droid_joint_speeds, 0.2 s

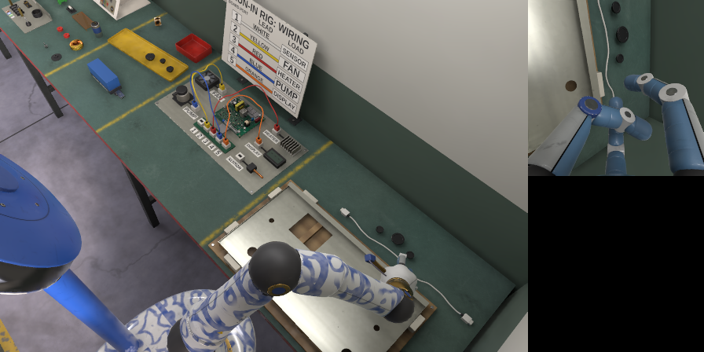R joints 21 29 -19 105 73 46 -59, 585 -205 984, 64 24 -73, 71 -56 43, 29, tips 0 29 103, 17 9 147, -17 9 147. Torso joints 522. Base. Camera 14 -293 2118, 38 41 -83, 73 -68 0

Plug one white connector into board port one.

[-0.19, 0.05, -0.05, -0.17, -0.26, 0.14, 0.85, 0.80, 0.000, 0.000, 0.000, 0.000, 0.000, 0.000, 0.000, 0.000, 0.000, 0.000, 0.000, 0.000, 0.00]
